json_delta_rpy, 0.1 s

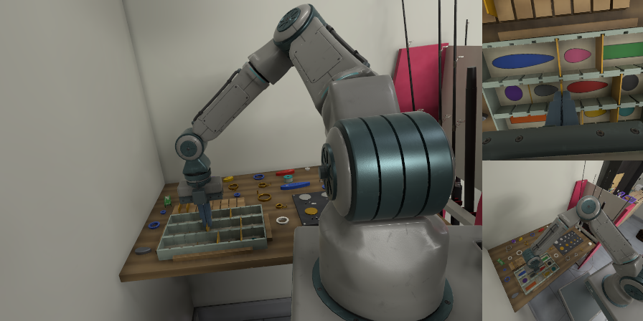R 416 -346 45, -1 0 -100, -98 -18 1, 1. Base. Camera 141 342 485, 21 -91 -35, -98 -18 -12

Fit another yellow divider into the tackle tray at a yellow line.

{"arm": {"position": {"x": 0.0, "y": 0.0, "z": -2.6}, "grip": 0.00}}
